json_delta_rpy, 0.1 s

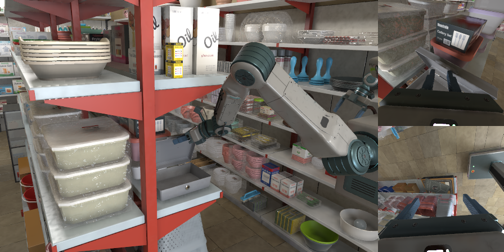R 442 -390 1313, 28 33 -90, -96 11 -26, 110. L 618 512 1278, 73 50 -46, 56 -83 0, 30. Camera -362 1070 1682, 81 -51 -29, -53 -85 2

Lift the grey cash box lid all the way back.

{"left": {"position": {"x": 8.5, "y": 0.1, "z": 1.4}, "rotation": {"roll": -0.2, "pitch": 0.3, "yaw": -1.0}}}
